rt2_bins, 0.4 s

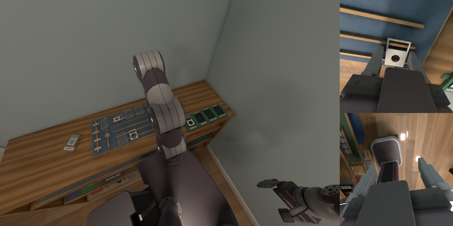R 303 -174 193, 0 0 -100, 0 -100 0, 94. L 97 432 33, 0 0 -100, 99 -14 0, 56. Base. Head 59 56. Camera -23 62 741, 29 47 -83, 85 -52 0

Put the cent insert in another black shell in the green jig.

0 128 128 128 128 128 128 0 128 127 127 129 127 128 134 128 128 128 128 128
